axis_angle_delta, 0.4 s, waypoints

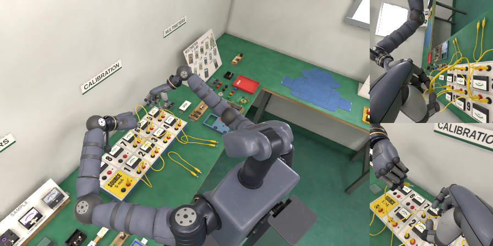R 619 -38 320, -31 37 -88, 78 63 -1, 14, tips 17 26 106, 17 67 108, 6 43 74, -10 40 66, -21 39 60. L 613 100 287, 48 -39 -79, 45 88 -16, 2, tips 19 -34 107, 18 -56 109, 7 -45 63, -10 -43 56, -22 -42 51. Base. Camera -99 463 1178, 48 -48 -73, -63 -77 9

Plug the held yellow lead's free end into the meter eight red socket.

right position: -5.7 -8.0 2.0; rotation: -0.62 -0.36 -0.70 9.0; gripper: 1.4; thumb: 0.0 -0.1 0.0; index: 0.0 0.0 0.0; middle: 0.0 0.0 0.0; ring: 0.0 0.0 0.0; little: 0.0 0.0 0.0
left position: 0.7 0.7 -0.8; rotation: -0.15 0.62 0.77 17.8; gripper: 0.0; thumb: 0.0 -1.6 -1.0; index: 0.4 1.8 -1.3; middle: 0.0 0.0 0.0; ring: 0.0 0.1 0.0; little: 0.1 0.0 0.0
base: 0.0 0.0 0.0
